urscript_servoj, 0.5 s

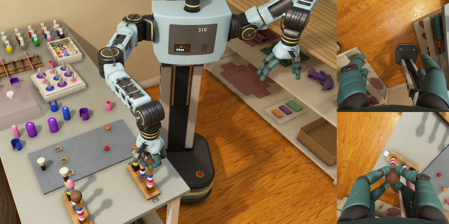R joints 92 25 -89 53 91 -92 150, 613 -203 183, 0 1 -100, -53 -85 0, 7, tips 19 -12 130, 19 11 130, -19 11 129, -19 -12 130. L joints -8 130 30 112 -47 90 -54, 386 277 361, 0 0 -100, 0 -100 0, 112, tips 19 66 131, 19 -66 131, -19 -66 131, -19 66 131. Torso joints 695. Base. Camera 1333 -246 1076, -73 10 -68, 10 99 4
servoj([1.6048, 0.4317, -1.5559, 0.9297, 1.5830, -1.6098, 2.6256]) # right
rq_move(239) # right
set_thumb([0.019, -0.012, 0.130]) # right
set_index([0.019, 0.011, 0.130]) # right
set_middle([-0.019, 0.011, 0.129]) # right
set_ring([-0.019, -0.012, 0.130]) # right
servoj([-0.1483, 2.2718, 0.5195, 1.9491, -0.8179, 1.5631, -0.9511]) # left
rq_move(0) # left
set_thumb([0.019, 0.066, 0.131]) # left
set_index([0.019, -0.066, 0.131]) # left
set_middle([-0.019, -0.066, 0.131]) # left
set_ring([-0.019, 0.066, 0.131]) # left
set_torso([0.695])
set_base([0.000, 0.000, 0.0000])

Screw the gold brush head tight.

servoj([1.5975, 0.4330, -1.5435, 0.9346, 1.5723, -1.6130, 2.9158]) # right
rq_move(208) # right
set_thumb([0.019, -0.020, 0.130]) # right
set_index([0.019, 0.019, 0.130]) # right
set_middle([-0.019, 0.019, 0.130]) # right
set_ring([-0.019, -0.020, 0.131]) # right
servoj([-0.1491, 2.2724, 0.5196, 1.9483, -0.8178, 1.5629, -0.9515]) # left
set_base([0.000, 0.000, 0.0004])
